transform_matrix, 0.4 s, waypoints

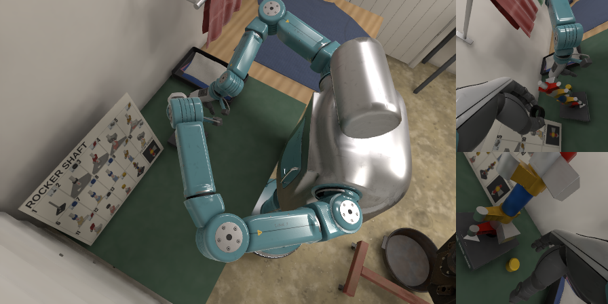R 505 -158 70, 0 -8 -100, 100 4 0, 96, tips 15 -9 124, 21 102 125, 4 102 126. L 526 35 284, 10 5 -99, -44 90 0, 24, tips 16 -26 124, 22 -66 125, 4 -65 126. Base. Camera 371 461 1012, -1 -44 -90, -97 -20 11
right matrix: -0.043 0.999 0.003 0.505 0.995 0.043 -0.085 -0.158 -0.085 -0.001 -0.996 0.070; gripper: 0.096; thumb: 0.015 -0.009 0.124; index: 0.021 0.102 0.125; middle: 0.004 0.102 0.126
left matrix: -0.893 -0.439 0.101 0.526 -0.437 0.899 0.045 0.035 -0.110 -0.004 -0.994 0.284; gripper: 0.024; thumb: 0.016 -0.026 0.124; index: 0.022 -0.066 0.125; middle: 0.004 -0.065 0.126
base: 0.000 0.000 0.000

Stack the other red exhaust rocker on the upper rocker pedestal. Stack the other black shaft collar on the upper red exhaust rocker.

right matrix: -0.052 0.999 0.002 0.510 0.996 0.052 -0.072 -0.151 -0.072 -0.001 -0.997 0.056; gripper: 0.095
left matrix: -0.906 -0.409 0.108 0.523 -0.407 0.913 0.037 -0.021 -0.114 -0.011 -0.993 0.285; gripper: 0.009; thumb: 0.017 -0.043 0.119; index: 0.021 -0.055 0.122; middle: 0.004 -0.059 0.123
